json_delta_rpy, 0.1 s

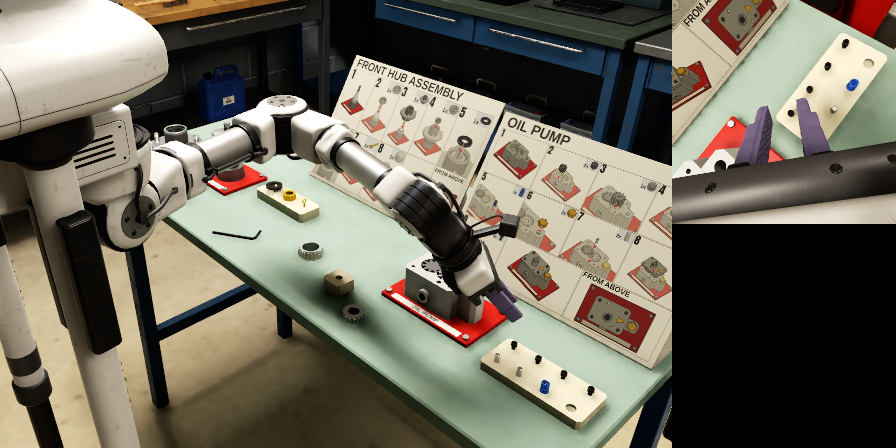R 634 -423 99, 46 -48 -75, -72 -69 0, 27. Base. Camera -131 -783 717, 62 59 -51, 69 -72 1

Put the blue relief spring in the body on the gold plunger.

{"arm": {"position": {"x": -8.0, "y": -17.7, "z": -6.1}, "rotation": {"roll": 0.1, "pitch": -0.2, "yaw": -2.1}}}
